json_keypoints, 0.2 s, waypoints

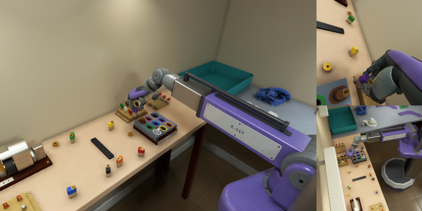R 683 298 110, 16 -8 -98, 48 88 1, 12, tips 15 34 122, 24 62 123, 6 60 123, -8 28 65, -17 30 57. Base. Camera -134 577 684, 76 -37 -54, -39 -92 8
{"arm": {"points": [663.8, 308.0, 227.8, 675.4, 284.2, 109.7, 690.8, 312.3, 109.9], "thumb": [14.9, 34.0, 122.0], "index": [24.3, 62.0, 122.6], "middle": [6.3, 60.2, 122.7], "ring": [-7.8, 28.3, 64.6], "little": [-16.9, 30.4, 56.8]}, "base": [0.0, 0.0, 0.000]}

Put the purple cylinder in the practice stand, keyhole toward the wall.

{"arm": {"points": [646.5, 261.6, 234.8, 665.1, 248.2, 116.6, 668.6, 268.4, 116.6], "thumb": [17.0, 49.1, 116.6], "index": [22.9, 54.8, 120.7], "middle": [6.2, 51.7, 119.0], "ring": [-8.0, 28.4, 62.9], "little": [-16.4, 30.4, 57.6]}, "base": [-0.1, 0.2, 0.000]}
